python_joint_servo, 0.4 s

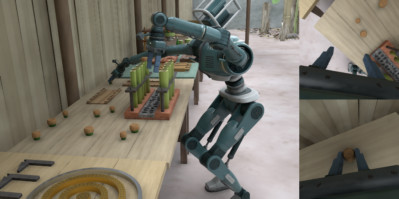R joints 82 62 -108 36 -90 29 -156, 568 -741 773, 54 -46 -71, -64 -76 0, 30. L joints 124 37 -110 47 -72 99 10, 585 378 1075, 18 -1 -98, 3 -100 2, 77. Torso joints 261. Base. Camera 1011 1658 1350, -29 -91 -30, -95 32 -5
right.servo_j([1.424, 1.077, -1.884, 0.627, -1.562, 0.503, -2.715])
right.gripper.move(0.030)
left.servo_j([2.167, 0.652, -1.926, 0.822, -1.252, 1.727, 0.166])
left.gripper.move(0.077)
torso.move(0.261)
base.move(0.000, 0.000, 0.000)

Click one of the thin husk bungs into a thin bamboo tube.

right.servo_j([1.641, 1.190, -1.973, 0.881, -1.718, 0.599, -2.605])
right.gripper.move(0.000)
left.servo_j([2.165, 0.658, -1.926, 0.833, -1.253, 1.721, 0.171])
torso.move(0.264)
